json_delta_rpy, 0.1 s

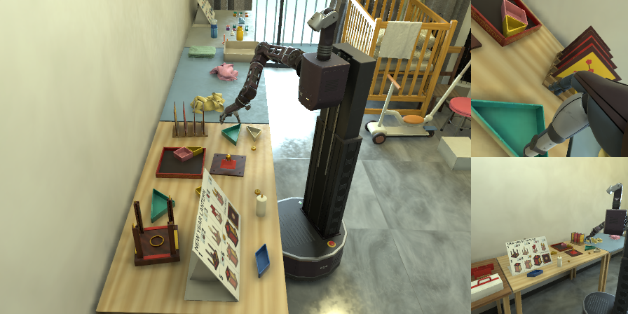R 357 -337 97, -2 -2 -100, 94 -34 -1, 81, tips 13 -10 103, 20 89 104, 5 90 105, -8 34 56, -18 33 50. Base. Camera 1029 1401 1226, -30 -75 -59, -93 36 2

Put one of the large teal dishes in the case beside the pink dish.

{"arm": {"position": {"x": -1.7, "y": 2.6, "z": -6.4}, "rotation": {"roll": 0.4, "pitch": -0.2, "yaw": 2.8}}}
